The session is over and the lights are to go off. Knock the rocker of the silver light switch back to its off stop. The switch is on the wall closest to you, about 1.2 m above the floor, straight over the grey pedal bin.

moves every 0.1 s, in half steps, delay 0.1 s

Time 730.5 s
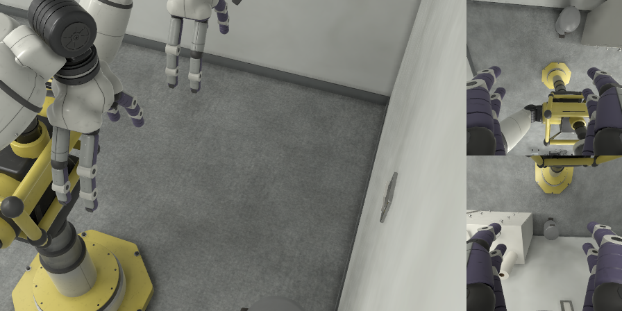C550 R431714429500600500529500596202t529383735i529616735m471616735r471384735e349687366 L478720519500600500471500404202t529617735i529383734m471383734r471617734e427693609

hold
Rt500512505i500494503m500494503r500506503
Rt500558516i500470511m500470511r500530511
Rt500609511i500435516m500435516r500565516
Rt500643484i500420513m500420513r500580513
Rt500623462i500427504m500427504r500573504
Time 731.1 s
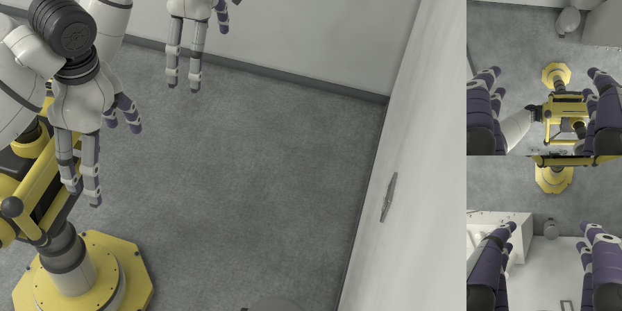C550 R431714429500600500529500596126t529439750i529590745m471590745r471410745e349687366 L478720519500600500471500404202t529617735i529383734m471383734r471617734e427693609

Rt500571467i500456499m500456499r500544499
Ri500488499m500487499r500513499
Rt498522485i500485499m500498499r500502499
Rt492507493i500456483m500493487r500507487
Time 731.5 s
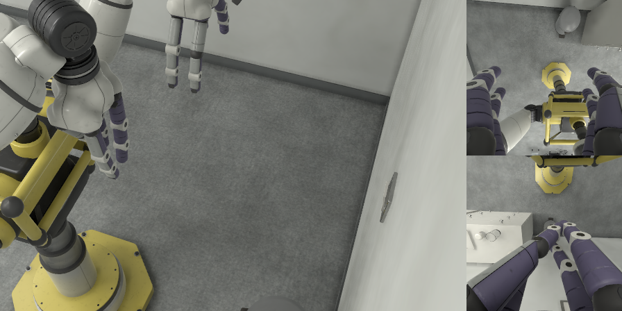C550 R431714429500600500529500596000t529535731i529552752m471521750r471479750e349687366 L478720519500600500471500404202t529617735i529383734m471383734r471617734e427693609

Rt480483501i500452457m500488460r500512460
Rt477472502i500466431m500496433r500504433
Rt477464504i500476431m500505438r500495438
Rt491479501m500504465r500496465
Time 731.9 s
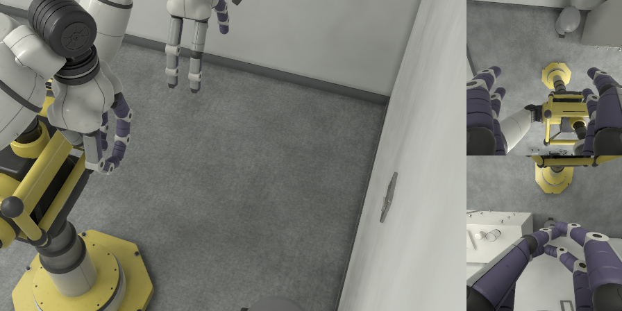C550 R431714429500600500529500596000t511521731i529528725m471511714r471489714e349687366 L478720519500600500471500404202t529617735i529383734m471383734r471617734e427693609

Rt494488500i500507489m500505485r500495485
Rt498497500i500502495m500504495r500496495
Rt499499501m500503496r500497496
R513502502499500496500t499497503i500498496
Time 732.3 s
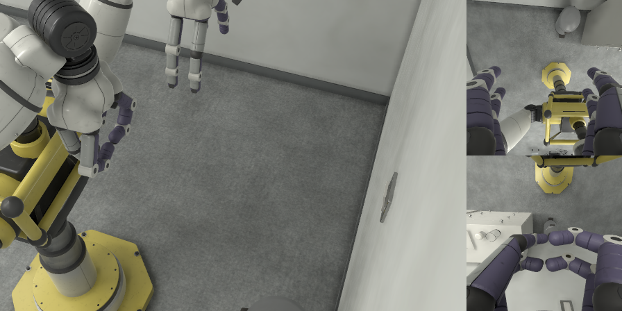C550 R431714429500600500529500596000t500497733i529521678m471517675r471483675e349687366 L478720519500600500471500404202t529617735i529383734m471383734r471617734e427693609

R533508503498498490500t500500501i500499498
R561516508497498484500t500502499i500499499
R586520511495496476500t501503499i500499499
R598522513494496473500
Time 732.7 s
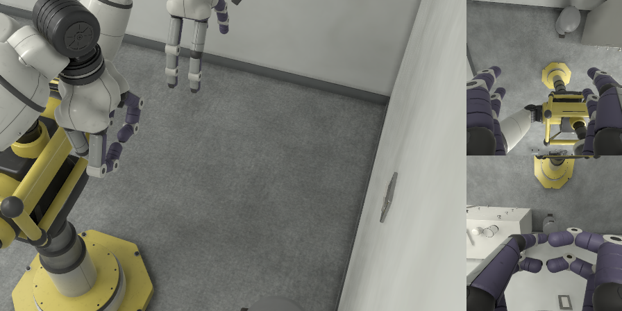C550 R437715429506600499528500596000t500498735i529519674m471518673r471482673e350687367 L478719519500600500471500404202t529617735i529383734m471383734r471617734e427693609

R602522512496496468500t500501501i500499499
R604524509495496466500e504500501
R606524507495496466500t500501500e507504494
R606520507495496466500e524516479
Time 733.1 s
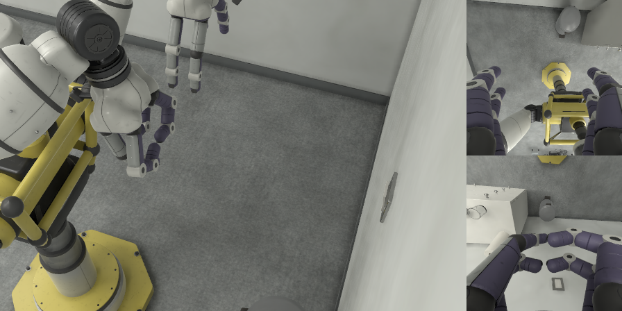C550 R459720431524597495526499597000t500499735i529518673m471518673r471482673e355688369 L478720519500600500471500404202t529617735i529383734m471383734r471617734e427693609

R605520505495496466500e527520474
R605522503495494466500e534526467
R605520503495494464500e534528467
R604520501497494464500
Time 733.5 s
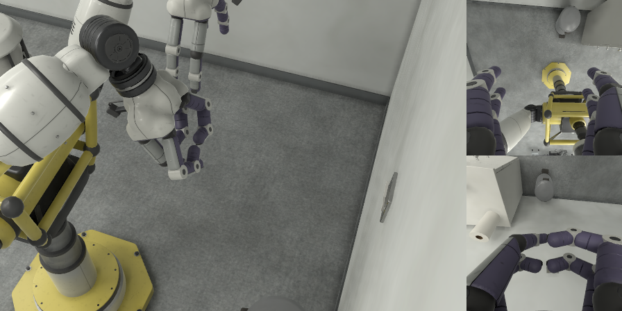C550 R482724432543590492522498597000t500500735i529518673m471518673r471482673e363692367 L478720519500600500471500404202t529617735i529383734m471383734r471617734e427693609

R606520499497496466500
R606518499497496466500
R606518499495494466500
R607518495495494466500
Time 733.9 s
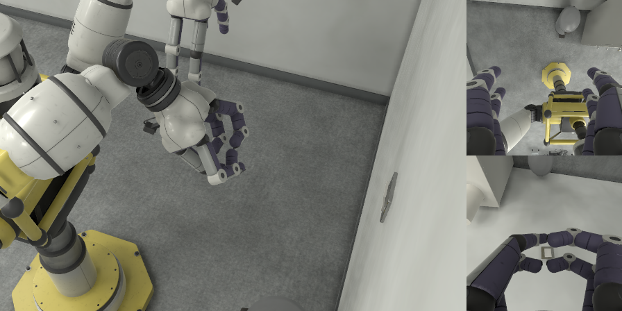C550 R504728432561579490519497598000t500500735i529518673m471518673r471482673e369695364 L478719519500600500471500404202t529617735i529383734m471383734r471617734e427693609

R606520491495494466500
R608520490495494466500e518512490
R606518491495494466500
R606514491495494464500
